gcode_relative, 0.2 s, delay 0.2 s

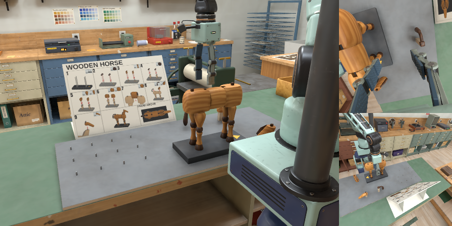R 490 -4 238, -1 0 -100, 100 0 -1, 70. Base. Camera -340 495 479, 85 -37 -37, -41 -91 -2

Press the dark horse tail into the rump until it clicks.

G91 G1 X31.4 Y-6.5 Z-27.9
